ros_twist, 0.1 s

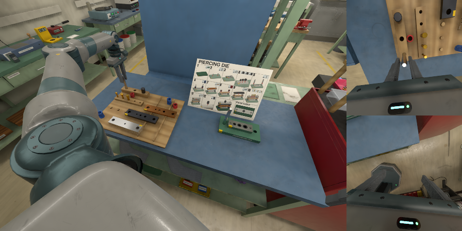R 439 -281 233, 0 0 -100, 0 -100 0, 128. L 472 843 121, 0 0 -100, -92 -39 0, 31. Base. Head 42 48. Camera 113 55 643, 49 44 -75, 67 -74 0

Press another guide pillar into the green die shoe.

right_twist: {linear: {x: 0.000, y: 0.000, z: 0.000}, angular: {x: 0.00, y: 0.00, z: 0.00}}
right_gripper: {position: 0.128}
left_twist: {linear: {x: 0.005, y: -0.007, z: -0.005}, angular: {x: 0.00, y: 0.00, z: 0.00}}
left_gripper: {position: 0.030}
cmd_vel: {linear: {x: 0.000, y: 0.000}, angular: {z: 0.00}}
head: {pan: 0.00, tilt: 0.00}
